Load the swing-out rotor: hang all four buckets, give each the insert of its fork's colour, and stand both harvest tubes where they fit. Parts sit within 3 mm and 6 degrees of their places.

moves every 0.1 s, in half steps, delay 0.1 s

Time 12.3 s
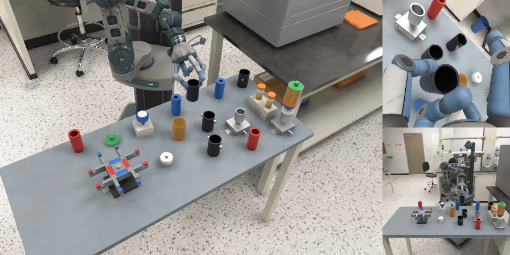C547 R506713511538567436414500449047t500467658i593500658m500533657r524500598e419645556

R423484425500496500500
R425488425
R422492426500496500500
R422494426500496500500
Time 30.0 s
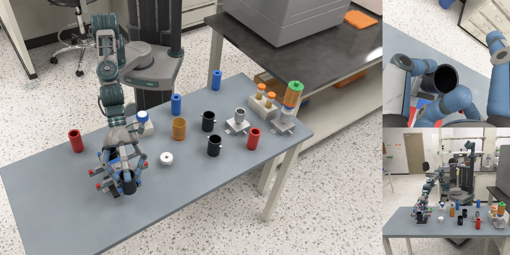C547 R455728407521567429404500471047t500467657i593500658m500533657r524500599e427661520

R499522502
R499518502
R500514500
R500508500
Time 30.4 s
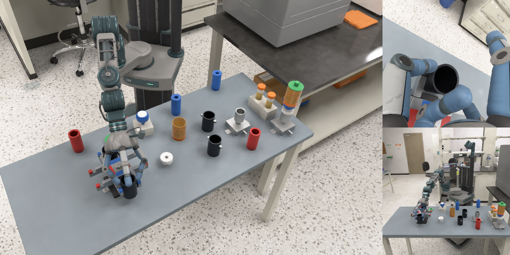C547 R455734407522567429404500471047t500467657i593500658m500533657r524500599e427662518

hold
Rt500501501m500500502
hold
Rt500502501m500499502
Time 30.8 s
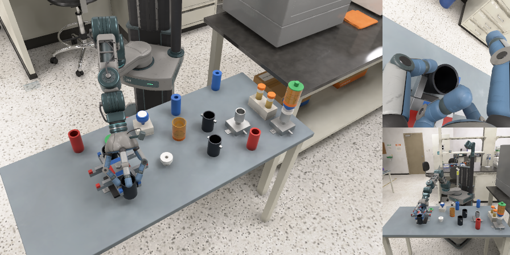C547 R455734407522567429404500471047t500467657i593500658m500533657r524500599e427663518

Rt500488499m500509500
Rt500480497m500511498
Rt500480497m500509497
Rt500498500m500509497
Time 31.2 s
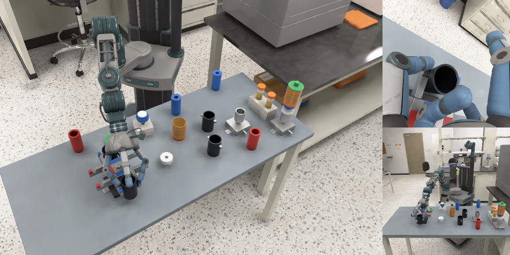C547 R455734407522567429404500471062t500456657i593500658m500537657r524500599e427663518

Rt500508501m500505499
Rt500510501m500500501
Rt500506501m500497502
hold
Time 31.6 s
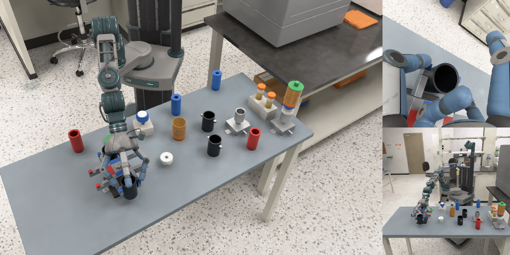C547 R455735407522567429404500471070t500456657i593500658m500545656r524500599e427663518

Rt500502500
hold
Rm500499500
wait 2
R500480500
R504458502
